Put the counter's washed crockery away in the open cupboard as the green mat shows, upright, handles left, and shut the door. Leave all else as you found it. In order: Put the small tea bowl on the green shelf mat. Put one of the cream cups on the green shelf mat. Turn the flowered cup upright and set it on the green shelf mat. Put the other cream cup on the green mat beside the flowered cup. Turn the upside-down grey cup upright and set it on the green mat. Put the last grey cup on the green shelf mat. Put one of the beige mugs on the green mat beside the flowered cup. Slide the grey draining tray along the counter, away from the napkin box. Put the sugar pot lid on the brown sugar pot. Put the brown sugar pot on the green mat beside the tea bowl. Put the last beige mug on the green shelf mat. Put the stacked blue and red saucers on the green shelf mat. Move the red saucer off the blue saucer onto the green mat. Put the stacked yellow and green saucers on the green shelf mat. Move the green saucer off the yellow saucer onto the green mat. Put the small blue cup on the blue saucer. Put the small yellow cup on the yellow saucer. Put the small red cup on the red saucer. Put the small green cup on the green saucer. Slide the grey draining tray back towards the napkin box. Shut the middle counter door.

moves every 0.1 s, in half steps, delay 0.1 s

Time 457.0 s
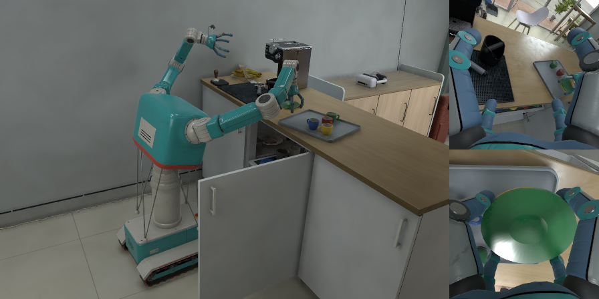C526 R591671730512599506503494600089t500450623i552500623m500552623r452500623e553650670 L507613822597524504524405480120t500567623i566500623m500434623r433500623e428652861

B493500498
Ri492499501r507499500 B492500497
Ri492499501r507499500 B491500497
Ri492499501r507499500 B491500496
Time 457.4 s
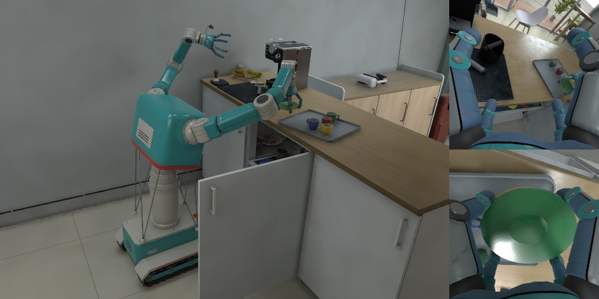C526 R588671729512599506503494600089t500450623i552500623m500552623r452500623e551650669 L505613820597524504524405480120t500567623i566500623m500434623r433500623e426652860

Ri492499501r507499500 B490500496
Ri493499500r507499500 B490500496
Ri493499500r507498500 B490500497
Ri493499500r507498500 B490500498
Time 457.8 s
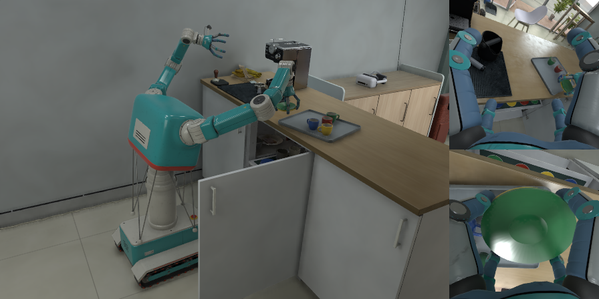C526 R585671725512599506504494600089t500450623i552500623m500552623r452500623e547650666 L502613817597524503524405479120t500567623i566500623m500434623r433500623e424652858

Ri493498500r507498500 B490500498
Ri493498500r507498500 B491500498
Ri493498500r507498500 B492499498
Ri493498500r507498500 B494499499
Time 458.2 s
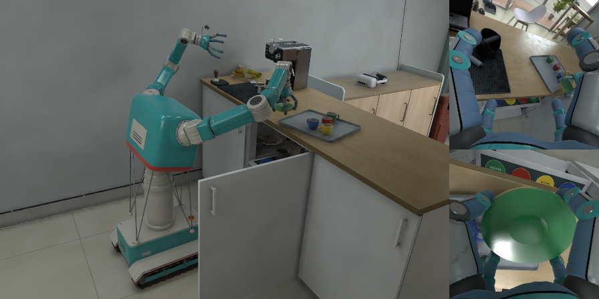C526 R581671722512599506504494600089t500450623i552500623m500552623r452500623e543650663 L499613815597524503524405479120t500567623i566500623m500434623r433500623e421652855

Ri493498500r507498500 B495499499
Ri493498500r507498500
Ri493498500m499493501r507498500 B498499499
Ri493498500m499493501r507498500 B493499499
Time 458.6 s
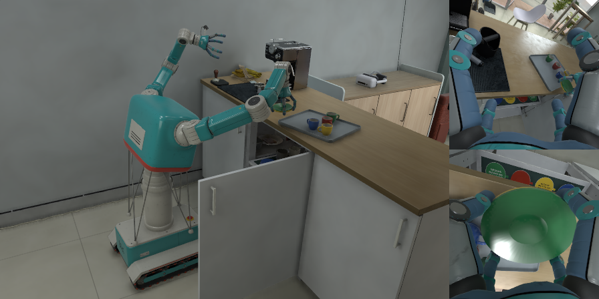C526 R580671721512599506504494600089t500450623i552500623m500552623r452500623e541650662 L498613814597524503524405479120t500567623i566500623m500434623r433500623e419652854

Ri493498500m499493501r507498500 B480499497
Ri494498500m499492500r507498500 B466499494
Rt500505500i494498500m499492500r508498500 B457500489
Ri493498500m499492500r508498500 B455500486
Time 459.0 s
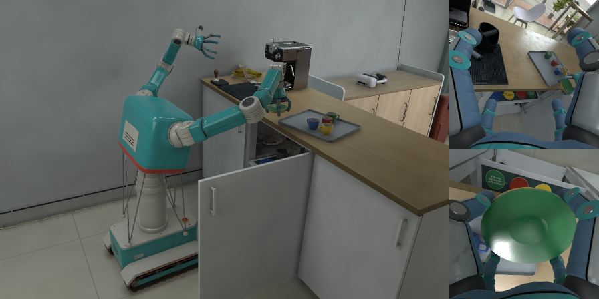C526 R570671716512599506504494600089t500450623i552500623m500552623r452500623e534650658 L488612808597524503524405479120t500567623i566500623m500434623r433500623e412652850

Ri493498500m499493500r507498500 B462500486
Ri493498500m499493500r507498499 B475500487
Ri493498500m499493500r507498499
Ri493498500m499493500r507498499
